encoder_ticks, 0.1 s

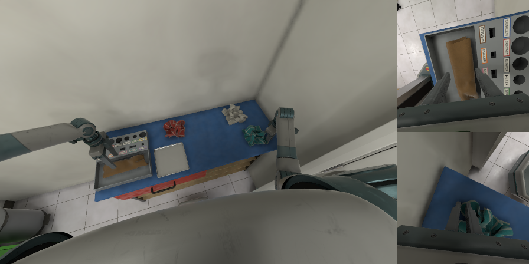R joints 8 20 22 86 8 -98 -44, 467 -567 800, 0 -14 -99, -36 92 -13, 15. L joints 70 55 -108 97 81 -64 -42, 488 381 871, -18 -1 -98, 98 6 -18, 70. Torso joints 900. Base. Head -12 58. Camera 122 -14 1610, 51 -11 -85, -21 -98 0
2139,2274,2297,3027,2140,936,1542,15,2847,2676,818,3149,2972,1316,1570,70,900,0,0,2048,1911,2709

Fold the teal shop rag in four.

2135,2270,2295,3040,2138,929,1545,9,2847,2676,818,3149,2972,1316,1570,70,900,0,0,2048,1911,2709
